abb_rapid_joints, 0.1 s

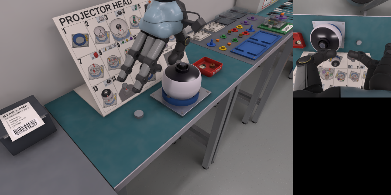R joints 82 55 74 111 -61 66 -63, 575 -319 141, -1 -2 -100, 17 99 -2, 31, tips 0 -28 158, 30 124 157, 0 26 160, -30 124 157. Torso joints 478. Camera 313 73 439, 49 -57 -66, -78 -62 -4
MoveAbsJ [81.9,55.0,73.6,111.4,-61.1,65.6,-62.6], vmax, fine, tool0;
g_MoveTo 31.0;
Set_thumb [0.0,-27.9,157.9];
Set_index [30.3,124.2,157.1];
Set_middle [0.0,26.4,159.9];
Set_ring [-30.3,124.5,157.3];
Set_torso [478.2];

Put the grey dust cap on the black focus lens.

MoveAbsJ [82.0,54.9,73.6,111.4,-61.1,65.6,-62.7], vmax, fine, tool0;
g_MoveTo 32.1;
Set_thumb [0.0,-28.4,158.0];
Set_index [30.3,124.3,157.0];
Set_middle [0.0,26.9,160.6];
Set_ring [-30.3,125.0,156.9];
